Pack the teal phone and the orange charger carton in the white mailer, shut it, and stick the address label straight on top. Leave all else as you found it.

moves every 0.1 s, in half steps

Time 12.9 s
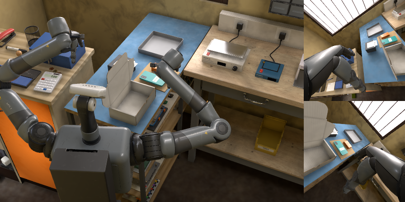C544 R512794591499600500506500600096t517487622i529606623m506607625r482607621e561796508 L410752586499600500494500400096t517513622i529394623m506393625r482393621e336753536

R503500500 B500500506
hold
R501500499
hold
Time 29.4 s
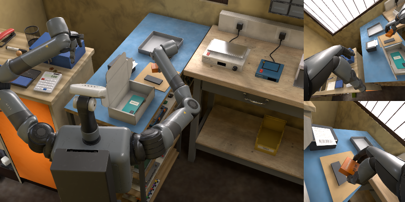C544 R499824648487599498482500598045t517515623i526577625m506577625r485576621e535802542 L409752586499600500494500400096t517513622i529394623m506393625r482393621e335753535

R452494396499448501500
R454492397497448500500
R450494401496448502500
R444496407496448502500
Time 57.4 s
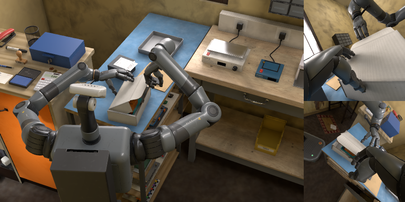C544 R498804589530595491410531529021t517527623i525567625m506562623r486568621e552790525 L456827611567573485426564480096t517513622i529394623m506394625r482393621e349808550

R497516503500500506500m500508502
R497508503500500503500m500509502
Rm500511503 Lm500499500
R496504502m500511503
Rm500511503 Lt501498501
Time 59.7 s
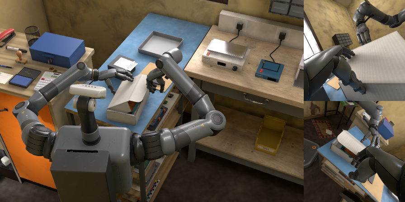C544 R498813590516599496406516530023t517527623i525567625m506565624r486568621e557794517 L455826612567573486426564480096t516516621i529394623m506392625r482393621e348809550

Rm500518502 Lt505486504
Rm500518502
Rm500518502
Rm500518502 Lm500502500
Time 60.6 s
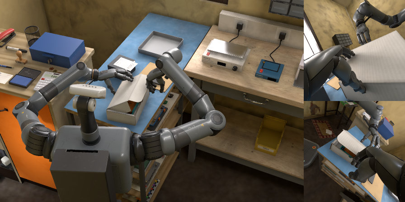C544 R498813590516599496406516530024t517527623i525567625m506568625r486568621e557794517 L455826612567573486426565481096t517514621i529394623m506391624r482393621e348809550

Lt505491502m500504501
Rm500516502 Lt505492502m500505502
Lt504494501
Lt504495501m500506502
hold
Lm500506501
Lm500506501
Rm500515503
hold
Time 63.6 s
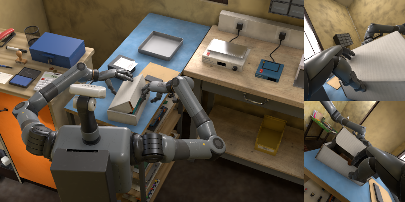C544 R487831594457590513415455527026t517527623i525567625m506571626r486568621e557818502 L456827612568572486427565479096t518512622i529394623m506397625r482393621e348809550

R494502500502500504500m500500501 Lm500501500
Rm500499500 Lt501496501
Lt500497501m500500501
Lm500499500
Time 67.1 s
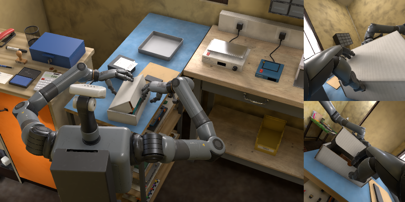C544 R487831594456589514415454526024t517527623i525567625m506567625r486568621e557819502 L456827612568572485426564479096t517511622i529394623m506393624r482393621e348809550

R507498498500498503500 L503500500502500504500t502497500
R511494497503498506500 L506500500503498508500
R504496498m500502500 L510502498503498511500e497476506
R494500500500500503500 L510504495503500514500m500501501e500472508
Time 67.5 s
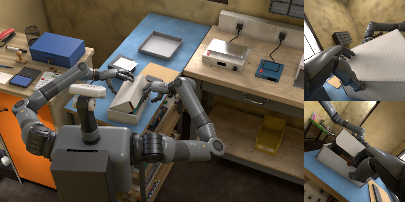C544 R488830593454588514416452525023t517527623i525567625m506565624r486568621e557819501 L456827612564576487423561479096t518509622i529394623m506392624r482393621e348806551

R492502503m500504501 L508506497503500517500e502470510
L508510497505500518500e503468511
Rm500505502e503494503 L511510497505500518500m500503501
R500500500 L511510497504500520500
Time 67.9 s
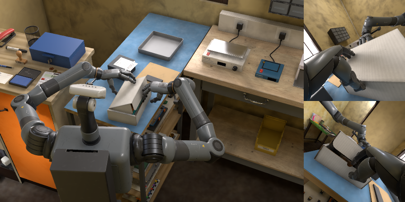C544 R488831593453587514416451525023t517527623i525567625m506565624r486568621e557820501 L457828611555583490417553481096t518508622i529394623m506391624r482393621e348800552

R503500500m500505501 L511510497505500521500m500503501
R507500498m500505501 L511512497505500521500m500503501
R513496498 L510512498505500524500t500500501m500503501
R517494497m500506501 L510514498505500527500
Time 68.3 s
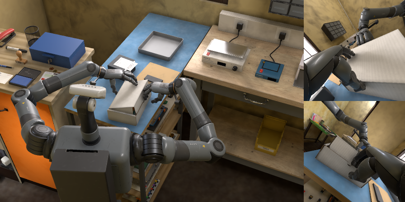C544 R489831593453587514417451525024t517527623i525567625m506567625r486568621e557819501 L459829611542590494410541483096t518509622i529394623m506392624r482393621e350793554

R521492495 L510516498505500527500m500503501
R522488493m500499500 L508516497505500527500
R518480495m500497500 L507514498507500525500m500503501
R513476498m500496499 L504514498505500524500
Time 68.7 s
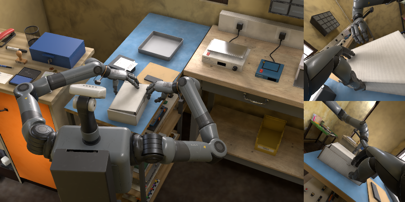C544 R493829592453587514417451525025t517527623i525567625m506570625r486568621e558818499 L460832611527596498405527485096t518510622i529394623m506393625r482393621e353787557

R507474498 L504512498505500521500t500498500
R503474500 L504512498504500520500
R500476500 L504512498503500517500
R499480501 L503510500503500514500
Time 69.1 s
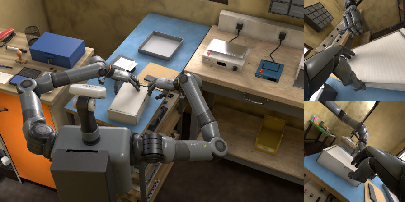C544 R494822591453587514416451525024t517527623i525567625m506567624r486568621e559816499 L460833611513599503402513486096t518509622i529394623m506393625r482393621e357782558

L500510500502500510500
hold
hold
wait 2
R502502504
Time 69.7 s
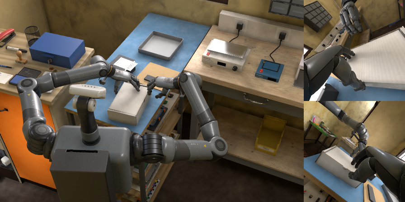C544 R494821591453587514416451525024t517527623i525567625m506567624r486568621e559816500 L460833611511599505402511486096t518509622i529394623m506393624r482393621e357782558

hold
hold
hold
hold
hold
hold
hold
Lm500502501
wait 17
Lt499499500
hold
hold
hold
hold
Lt501499501
hold
hold
hold
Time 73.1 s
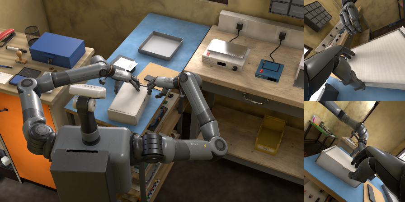C544 R494821592453587514416451525024t517527623i525567625m506567624r486568621e559816500 L460833611511599505402511486096t517508623i529394623m506393625r482393621e357782558

R508494521t500497500i500503500m500503500r500502500 L499500501t500493503i499508502m500505501r500504500e504490501
R514488543 L496486502497500506500t500495501i499514501m500509500r501509500e503484500
R509488563501502501500t500497500r500502500 L493468496495500509500t500497501i499515501m500512500r501512500e506472500
R500492576503506506500 L487454488493500510500t500501500i499512500m500511500r501512500
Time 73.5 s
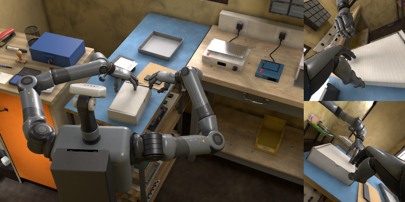C544 R496819602453587515417450526029t517524623i526570625m506570624r485570621e556815507 L459829610506600502401506486082t517504624i528409625m506403625r483403621e358778558

R486494588505510510500 L468452476492502514500i499512500m500512500r501512500
R473502597508514512500e460510564 L449456464491502519500i499512500m500512500r501512500
R466506602509516514500e456510563 L432466453489500520500i499511500m500512500r501512500
R466506605508518515500e450508563 L422474446488500519500t500501500i500505500m500512500r501512500
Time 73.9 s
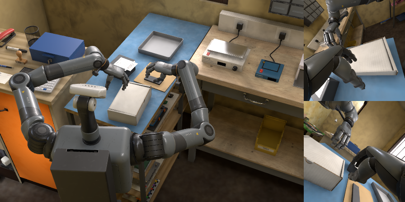C544 R490819624446581523425441531030t517524623i526570625m506570624r485570621e548817522 L446820601493600496401492487069t517506624i526423625m506418625r484418621e352771555

R466506605508518515500e444506563 L420478448489502517500t500497501i500501500m500500499r501506500
R466506602509516514500e440500562 L426480450491502516500t500487501i500505499m500500499r500505500
R464508595509516514500 L440486461492502514500t500496500i500502500m500504500r500502500
R459512585509516514500 L458490472493502510500t500494499m500505500
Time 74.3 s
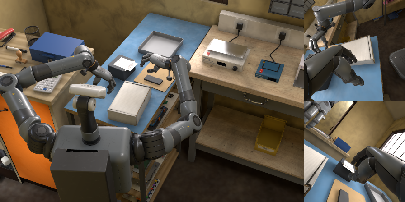C544 R482820646440573533436432536030t517523623i526570625m506570624r485570621e535817536 L431817592482598490403481489058t517499625i526426624m506422624r485424621e343767548

R450520566506512508500 L478496485t500495498m500505500
R444526546 L494500495497500503500t500492499
R450522527 L499500499t500490499
R464518516 Lt500488500
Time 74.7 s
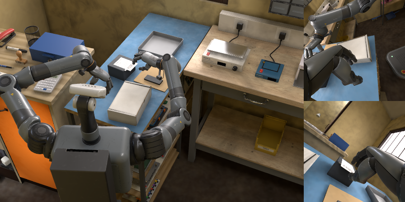C544 R471825655440571536439430537030t517523623i526570625m506570624r485570621e524816543 L429816591480597489403479489048t517489623i526425625m506425624r485425621e341766546

R480510506 Lt500492500i500504500m500502500
Lt500498500i500499500m500500501
Lt500499500i500499500m500500501
R500500500 Lt500498500m500499500
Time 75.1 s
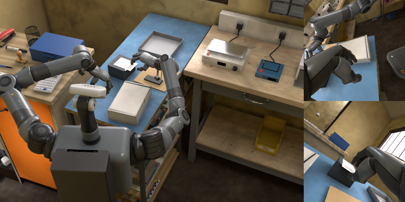C544 R470826655440571537439429537030t517523623i526570625m506570624r485570621e522816544 L429816591480597489403479489042t517484623i526425625m506425625r485425621e341766546

hold
hold
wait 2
R500498497
hold
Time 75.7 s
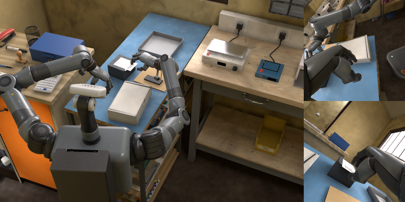C544 R469826655440571537439429537030t517523623i526570625m506570624r485570621e522817544 L429816591480597489403479489040t517482623i526425625m506425625r485425621e341766546

hold
hold
R490504505
R481510509
R476514514
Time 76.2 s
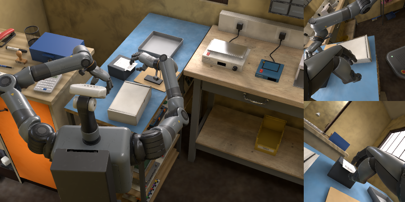C544 R468827656440571537439429537030t517523623i526570625m506570624r485570621e520816545 L429816591480597489403479489040t517482623i526425625m506425625r485425621e341766546

R476514514
R478514512
R478512512
R479508514
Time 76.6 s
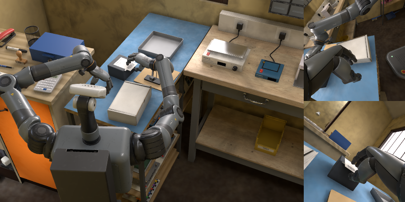C544 R463830659440571537439429537030t517523623i526570625m506570624r485570621e515815547 L429816591480597489403479489040t517482623i526425625m506425625r485425621e341766546

R479504514
R488500508
hold
hold
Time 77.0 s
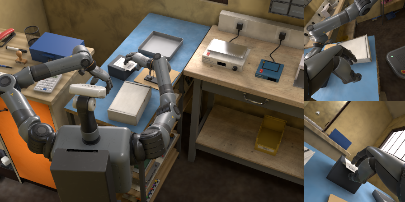C544 R459830661440571537439429537030t517523623i526570625m506570624r485570621e512813549 L429816591480597489403479489040t517482623i526425625m506425625r485425621e341766546

hold
R501500499t500503500i500497500m500498500r500498500
R501500499t500506500i499495500m500496500r500495500
R504500498i499495500m500496500
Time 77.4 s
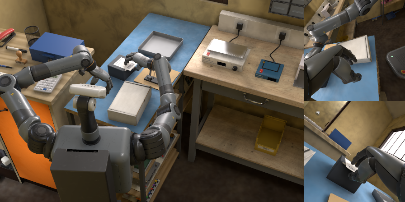C544 R460830661440571537439429537026t517526624i525567625m506568624r486568621e512813549 L429816591480597489403479489040t517482623i526425625m506425625r485425621e341766546

R506500497t500505500i499494500m500496500r500495500
Rt500504500i499494500m500496500r500495500
R503500497t500504500i499494500m500496500r500495500
R503500497t500504500i499494500m500496500r500495500
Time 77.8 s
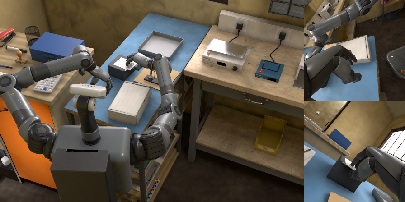C544 R461830660440571537439429537014t517532624i525560625m506563624r486562621e513814548 L429816591480597489403479489040t517482623i526425625m506425625r485425621e341766546

R503500497t500504500i499494499m500496500r500495500
R506500497t500504500i500499499m500496500r500495500
R506502497t500504500m500495500r500495500
Rt500505500m500495500r500495500
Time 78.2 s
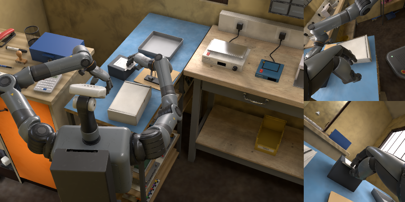C544 R461830660440571537440429537008t517536624i525560625m506560625r487556621e514815548 L429816591480597489403479489040t517482623i526425625m506425625r485425621e341766546

R501498499t500502499i500497499m500499499r500499500
R501484499t501505498i500494499m500498498r500498499
R501468501t501505498m500498498r500497499
R503452500t501506498i500495499m500498499r500498499e514480505
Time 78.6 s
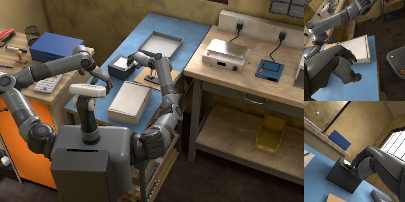C544 R461827660440571537439429537000t517540622i524556624m506558624r487554621e515814548 L429816591480597489403479489040t517482623i526425625m506425625r485425621e341766546

R506444497t501506499i500496499 L501498499
R505432494t501506498i500496499m500498500r500499500
R507426490t501506498
R506436467499496501500t501507497i500494498m500497499
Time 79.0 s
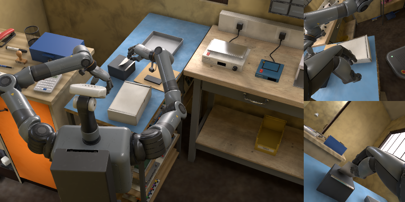C544 R463815659440571537439430537000t517542622i524555624m506557624r487553621e519810548 L429816591480597489403479489040t517482623i526425625m506425625r485425621e341766547

R502454439497494503500t501508497i499494498m500497499r500499500
R499474412497494503500t501509497i499493498m500496499e569534449
R497492397497492503500t501510496i499493497r500498499e574536438
R496500390494490503500t501511496
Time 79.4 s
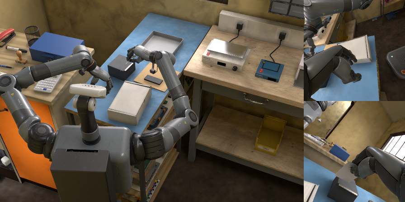C544 R463807641438571533439429535000t517542622i524554624m506556624r487552621e533815538 L429816591480597489403479489040t517482623i526425625m506425625r485425621e341766547

R493502390494490503500m500496498
R493500390497490503500
R494500391496490502500
R497500394494490503500e544510435
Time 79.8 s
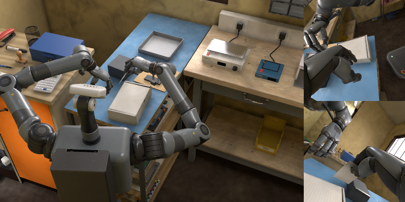C544 R462807619435571528437430534000t517542622i524554624m506556624r487551620e545821523 L429816591480597489403479489040t517482623i526425625m506425625r485425621e341766547

R498500400494490503500e540506436
R497500418497492503500e529504448
R498498441499494501500e518504463
R499498469
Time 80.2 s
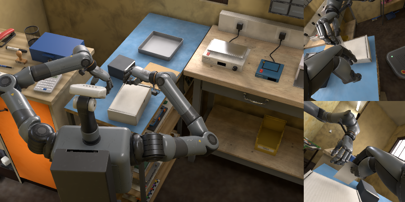C544 R461807598433571522436430532000t517542622i524554624m506556624r487551620e552822511 L429816591480597489403479489040t517482623i526425625m506425625r485425621e341766547

R500500489
hold
hold
hold
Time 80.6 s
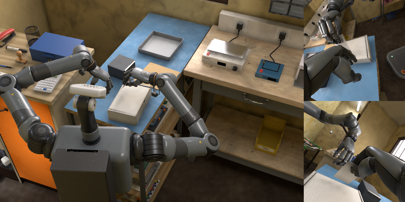C544 R461807597433571521436430532000t517542622i524554624m506556624r487551620e552822510 L429816591480597489403479489040t517482623i526425625m506425625r485425621e341766547

hold
R504516498499498501500 L514502502
R508534497 L530506506
R515540495500500500500 L544508508
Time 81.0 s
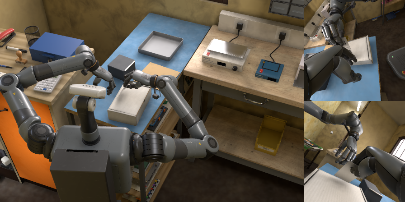C544 R462811596432570520436430532000t517542622i524554624m506556624r487551620e551824509 L433817592480597489403479489040t517482623i526425625m506425625r485425621e344767548

R521536495 L551510509e536496523
R524536492 L546512507
R525538491 L537514507
R522538493 L526518505
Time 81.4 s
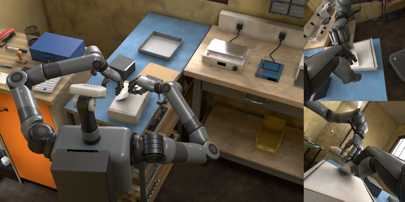C544 R467819595432570521436429531000t517542622i524554624m506556624r487551620e551828503 L443820593480597489403479489040t517482623i526425625m506425625r485425621e351767553

R520536494 L519520504
R515534495 L514522505
R513528495 L513524504
R507516498 L510522501
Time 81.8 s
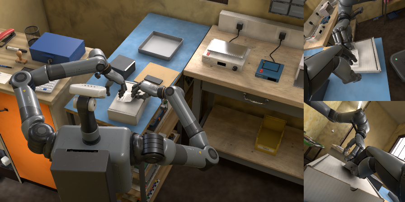C544 R471826594432570521437429532000t517542622i524554624m506556624r487551620e551831499 L446825594480597488403479489040t517482623i526425625m506425625r485425621e354769555

L507518501
L504512501
hold
hold
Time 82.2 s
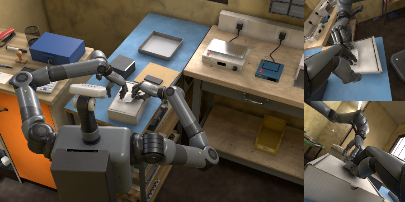C544 R471826594432570521436430531000t517542622i524554624m506556624r487551620e550831499 L447827594480597489403479489040t517482623i526425625m506425625r485425621e355770556

hold
L499510499
L500518497
L500514497
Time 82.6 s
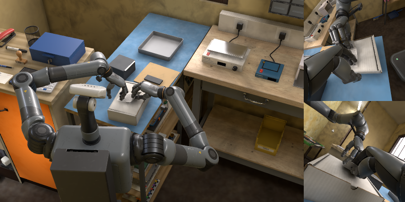C544 R471826594432571521436430531000t517542622i524554624m506556624r487551620e550831499 L447829594480597489403479489040t517482623i526425625m506426624r485425621e355771556

Rt503510496m500495497 L499506499
hold
hold
Rt501505498i500496499m500497499 L500508500m500499501
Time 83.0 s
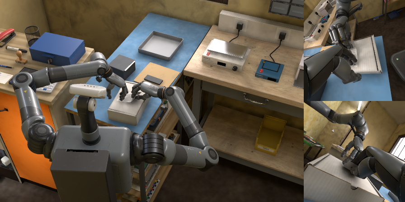C544 R471826594432571521436430531000t517542622i524554624m506556624r487551620e550831499 L447829594481597489403480489040t517482623i526425625m506426624r485425621e355772556

R500498500t499500500i500500501m500500501 L500512500
Rt500499500i500501500m500501500r500501500 L497512500
R500498500t500499500i500502500m500502500r500502500 Lm500497502
Rt500498500i500503500m500503500r500503500 Lm500496502
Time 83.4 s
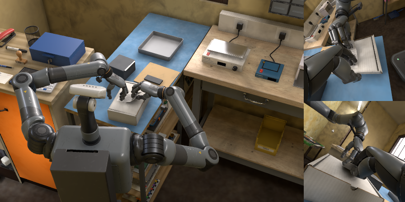C544 R471826593432570521436429531000t517541622i524555624m506557624r487552620e550831499 L447829594481598490403480489039t517482623i526426625m506427624r485425621e354772556

R499498501t500497500i500503500m500503500r500504500
Rt500488501i501509500m500509500r499512501 Li500498500m500495502
R503498500t501485501i501509500r499513501
R518500495t501485500i501508500 L497512500
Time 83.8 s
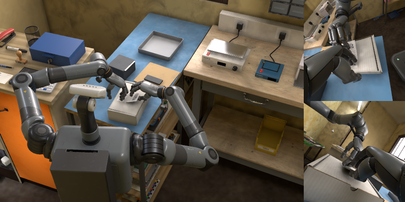C544 R471826593432570521436430531019t517530623i525564624m506566624r486564621e551831499 L447829594482598490403481489040t517482623i526425624m506426624r485425621e354772556

R538498489t501488500 Lm500494502
R550496487t500491500r500502500e512492475 Lm500495503
R556496489e513488480 Lm500495503
R564488496500498492500t500498500
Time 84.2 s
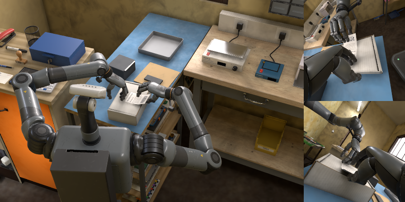C544 R481825590433571521436430531030t518520623i525567624m506567624r486567621e553830494 L447829594482598490403481489040t517482623i526424624m506426624r485425621e354772556

R569476502501494484500t500501501 L496510499i500501500m500493503
R581466504501492482500t499502501 L497502500
R586466504502494480500t499503501 L503494497
R575470504501496482500t499504500 L517496494
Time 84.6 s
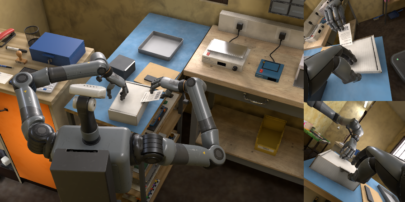C544 R499818591442579519425439527028t517522624i525567624m506567624r486567621e556823495 L448828593481598489403480489042t517482623i526425624m506422626r485425621e355772556

R555476502501496487500t500504500 L528502490e519492506
R530486500t500504500 L521512492m500498500
L510520495m500499500
R500500500499500499500t500502500 L501518499m500497500
